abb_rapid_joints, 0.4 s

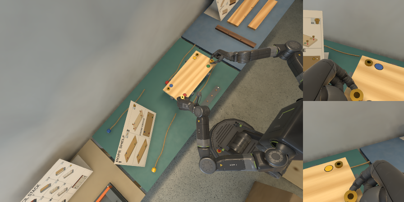R joints 78 46 -75 101 40 -65 111, 616 -168 1060, 39 51 -76, 80 -60 0, 10, tips 15 29 124, 15 62 125, 7 45 62, -10 43 56, -22 42 51. L joints 65 45 -56 102 37 -71 103, 610 197 1059, 40 -50 -76, -78 -63 0, 10, tips 15 -29 124, 16 -62 125, 6 -45 63, -10 -43 56, -22 -42 51. Torso joints 330. Base. Camera 415 537 2162, 30 -16 -94, -75 -65 -13
T_ROB_R: MoveAbsJ [78.5,45.7,-74.9,100.8,40.2,-64.7,111.5], vmax, fine, tool0;
T_ROB_R: g_MoveTo 10.0;
T_ROB_R: Set_thumb [14.9,28.6,124.3];
T_ROB_R: Set_index [15.4,61.8,125.1];
T_ROB_R: Set_middle [6.8,45.4,62.5];
T_ROB_R: Set_ring [-9.9,42.9,55.9];
T_ROB_R: Set_little [-22.0,42.2,50.8];
T_ROB_L: MoveAbsJ [64.7,45.5,-56.0,102.4,36.6,-70.9,102.6], vmax, fine, tool0;
T_ROB_L: g_MoveTo 9.9;
T_ROB_L: Set_thumb [15.4,-28.6,124.1];
T_ROB_L: Set_index [15.9,-61.9,124.8];
T_ROB_L: Set_middle [6.3,-45.1,62.6];
T_ROB_L: Set_ring [-10.5,-43.3,55.6];
T_ROB_L: Set_little [-22.2,-42.2,51.1];
Set_torso [330.3];
Set_base [0.0,0.0,0.0];

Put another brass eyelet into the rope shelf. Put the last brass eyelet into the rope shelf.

T_ROB_R: MoveAbsJ [77.4,45.6,-75.1,100.5,39.1,-63.8,111.9], vmax, fine, tool0;
T_ROB_R: g_MoveTo 0.0;
T_ROB_R: Set_thumb [16.9,48.5,118.5];
T_ROB_R: Set_index [18.4,43.2,118.4];
T_ROB_R: Set_middle [6.7,45.0,62.7];
T_ROB_R: Set_ring [-10.0,43.1,55.8];
T_ROB_R: Set_little [-21.6,42.2,50.7];
T_ROB_L: MoveAbsJ [63.8,45.4,-56.2,101.9,35.8,-69.8,102.7], vmax, fine, tool0;
T_ROB_L: g_MoveTo 0.0;
T_ROB_L: Set_thumb [17.3,-47.8,118.3];
T_ROB_L: Set_index [18.4,-45.1,118.6];
T_ROB_L: Set_middle [6.3,-45.1,62.5];
T_ROB_L: Set_ring [-10.2,-42.7,55.6];
T_ROB_L: Set_little [-21.8,-42.2,51.3];
Set_base [0.0,0.2,0.0];
